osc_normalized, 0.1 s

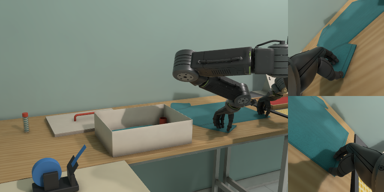R 488 -174 17, 0 0 -100, 100 -1 0, 30, tips 13 18 104, 18 61 105, 3 61 105, -10 61 102, -23 63 92. L 403 137 18, 0 0 -100, -100 1 0, 30, tips 12 -18 104, 18 -61 105, 3 -61 105, -10 -61 102, -23 -63 92. Base. Camera -622 994 492, 88 -40 -25, -41 -91 0

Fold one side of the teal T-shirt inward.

[0.002, 0.005, -0.007, 0.000, 0.000, 0.000, 0.25, 0.000, 0.000, 0.000, 0.000, 0.000, 0.000, 0.000, 0.000, 0.000, 0.000, 0.000, 0.000, 0.000, 0.000, 0.000, 0.000, 0.000, -0.006, 0.000, 0.000, 0.000, 0.27, 0.000, 0.000, 0.000, 0.000, 0.000, 0.000, 0.000, 0.000, 0.000, 0.000, 0.000, 0.000, 0.000, 0.000, 0.000, 0.000, 0.000, 0.000]
